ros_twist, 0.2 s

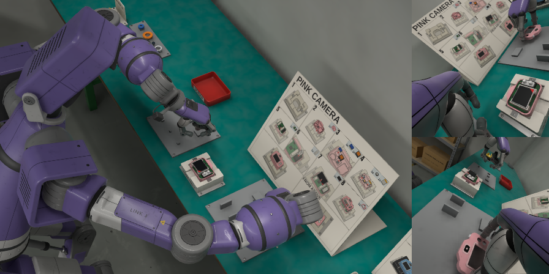R 570 -354 36, 0 0 -100, 9 100 0, 45, tips 15 6 126, 15 88 127, 6 44 65, -10 42 57. L 497 -31 84, 0 0 -100, -90 44 0, 9, tips 18 -30 106, 18 -65 108, 6 -43 74, -10 -40 66. Base. Camera -7 -1058 1437, 30 57 -76, 89 -46 0

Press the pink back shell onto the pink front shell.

right_twist: {linear: {x: 0.000, y: -0.001, z: -0.019}, angular: {x: 0.00, y: 0.00, z: 0.00}}
right_gripper: {position: 0.030}
right_thumb: {thumb_x: 0.003, thumb_y: 0.005, thumb_z: -0.001}
right_index: {index_x: 0.000, index_y: 0.000, index_z: 0.000}
right_middle: {middle_x: 0.000, middle_y: 0.005, middle_z: -0.002}
right_ring: {ring_x: 0.000, ring_y: 0.005, ring_z: -0.010}
left_twist: {linear: {x: 0.000, y: 0.000, z: 0.000}, angular: {x: 0.00, y: 0.00, z: 0.00}}
left_gripper: {position: 0.009}
left_thumb: {thumb_x: 0.000, thumb_y: 0.000, thumb_z: 0.000}
left_index: {index_x: 0.000, index_y: 0.000, index_z: 0.000}
left_middle: {middle_x: 0.000, middle_y: 0.000, middle_z: 0.000}
left_ring: {ring_x: 0.000, ring_y: 0.000, ring_z: 0.000}
cmd_vel: {linear: {x: 0.000, y: 0.000}, angular: {z: 0.00}}
